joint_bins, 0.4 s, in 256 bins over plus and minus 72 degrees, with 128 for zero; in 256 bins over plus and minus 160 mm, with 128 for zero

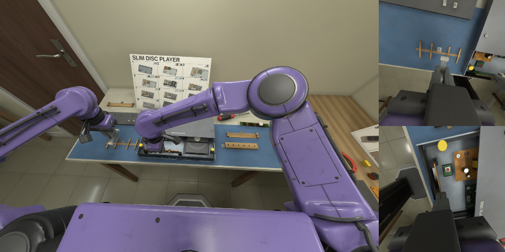R joints 117 -12 64 91 -41 -72 21, 355 139 54, 1 -1 -100, 100 -3 1, 1. L joints 101 88 83 128 -50 -113 75, 385 345 113, 0 0 -100, -3 -100 0, 11. Torso joints 665. Base. Head 2 55. Camera 122 3 589, 57 2 -82, 4 -100 0

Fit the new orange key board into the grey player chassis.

127 127 127 128 127 129 128 0 128 128 128 128 128 128 128 0 128 128 128 128 128 128
